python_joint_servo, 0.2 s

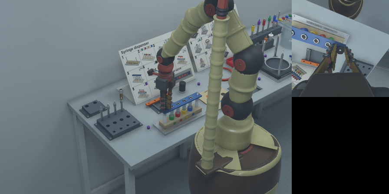R joints -12 -6 38 115 0 33 167, 413 80 138, -1 0 -100, -42 91 0, 25. Torso joints 271. Base. Camera -969 1108 1460, 67 -45 -59, -56 -83 -1
arm.servo_j([-0.203, -0.101, 0.658, 2.015, 0.002, 0.571, 2.911])
arm.gripper.move(0.025)
torso.move(0.271)
base.move(0.000, 0.000, 0.000)

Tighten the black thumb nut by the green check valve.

arm.servo_j([-0.204, -0.101, 0.656, 2.013, 0.001, 0.576, 2.914])
arm.gripper.move(0.036)
